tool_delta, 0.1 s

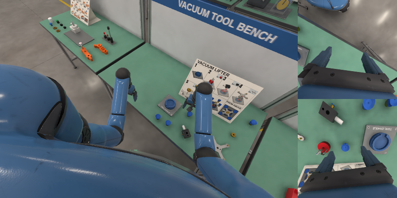R 275 734 363, 0 100 0, -87 0 50, 82. L -139 731 460, 0 100 0, -92 0 39, 94. Base. Camera 851, 0 86 52, 100 0 0

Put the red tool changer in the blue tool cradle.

R500452504500500515496 L500500500500500500500
